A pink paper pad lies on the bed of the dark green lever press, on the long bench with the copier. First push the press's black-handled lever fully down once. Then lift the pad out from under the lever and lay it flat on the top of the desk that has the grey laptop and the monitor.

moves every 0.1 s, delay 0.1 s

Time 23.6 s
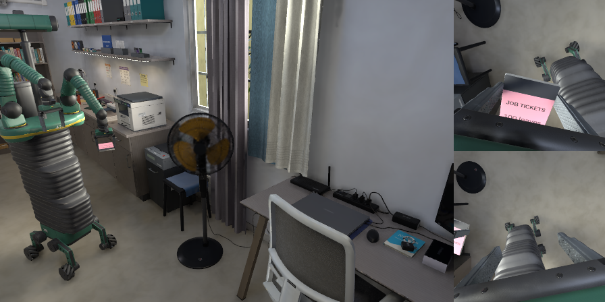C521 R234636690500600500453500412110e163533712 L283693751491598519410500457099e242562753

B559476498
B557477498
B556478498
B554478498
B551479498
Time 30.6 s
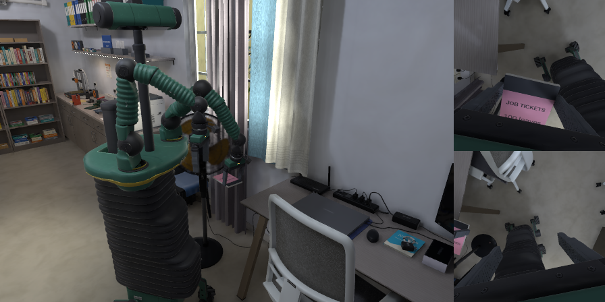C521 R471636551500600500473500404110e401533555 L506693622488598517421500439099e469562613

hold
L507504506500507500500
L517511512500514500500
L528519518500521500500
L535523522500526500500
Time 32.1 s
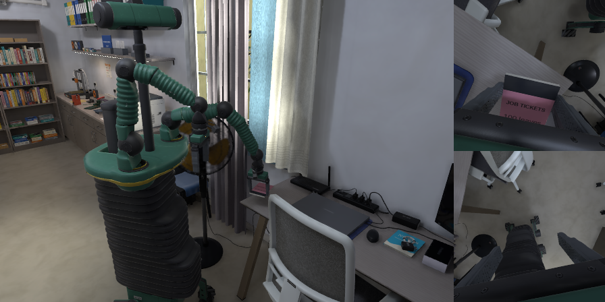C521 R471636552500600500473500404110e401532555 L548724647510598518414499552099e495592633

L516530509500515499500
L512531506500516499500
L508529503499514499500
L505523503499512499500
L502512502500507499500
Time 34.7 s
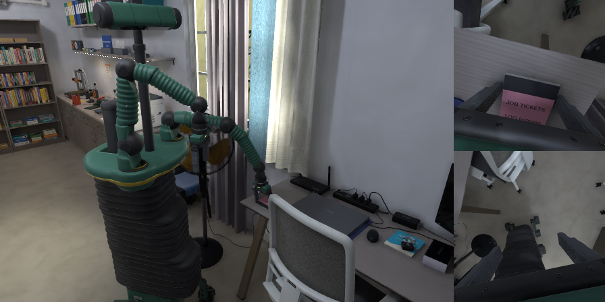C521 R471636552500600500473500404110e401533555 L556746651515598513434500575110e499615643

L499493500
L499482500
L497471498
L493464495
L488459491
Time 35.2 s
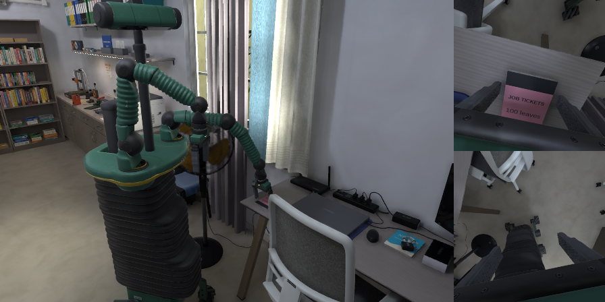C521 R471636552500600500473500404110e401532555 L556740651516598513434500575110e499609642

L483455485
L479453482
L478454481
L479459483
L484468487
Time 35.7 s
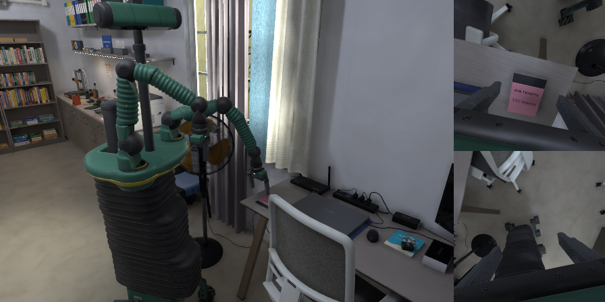C521 R471636552500600500473500404110e401533555 L547717644516598513434501575110e493584636

L489479492
L495490496
hold
hold
hold
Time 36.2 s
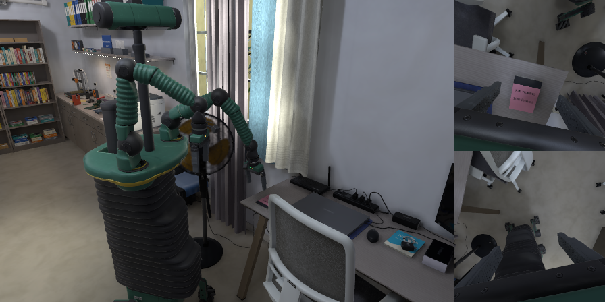C521 R471636552500600500473500404110e401533555 L543708640516598513434500575110e489576633

hold
hold
hold
hold
hold
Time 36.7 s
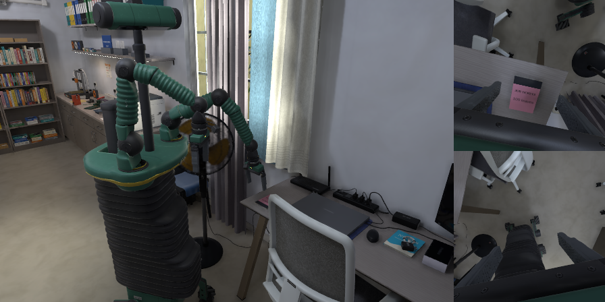C521 R471636552500600500473500404110e401533555 L543708640516598513434500575110e489576633

hold
hold
hold
hold
hold
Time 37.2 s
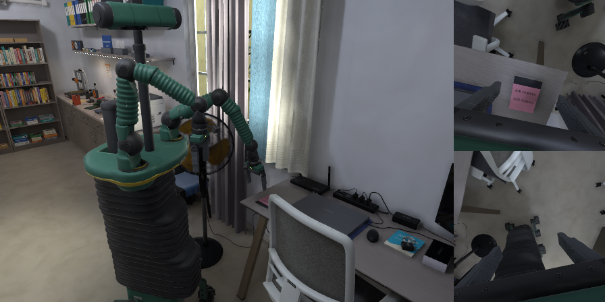C521 R471636552500600500473500404110e401533555 L543708640515598513434500575110e489576633

done
